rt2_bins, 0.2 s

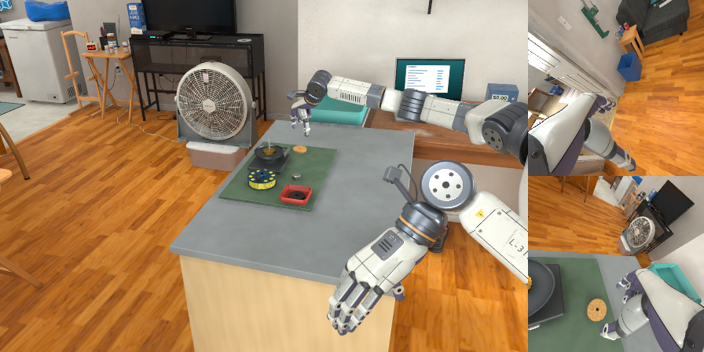R 289 -917 96, 0 0 -100, 10 -100 0, 52, tips 15 1 125, 15 93 125, 6 43 75, -10 40 66, -21 39 60. L 623 48 219, 0 0 -100, -100 0 0, 96, tips 15 12 123, 21 -106 124, 4 -106 125, -13 -107 122, -28 -104 102. Base. Camera 940 478 729, -30 -83 -47, -93 36 -4

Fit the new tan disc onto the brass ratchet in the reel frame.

0 128 129 118 128 128 128 141 128 131 125 128 123 123 128 128 128 128 128 128 128 128 128 128 128 128 128 128 128 0 128 128 128 128 128 128 128 128 128 128 128 128 128 128 128 128 128 128
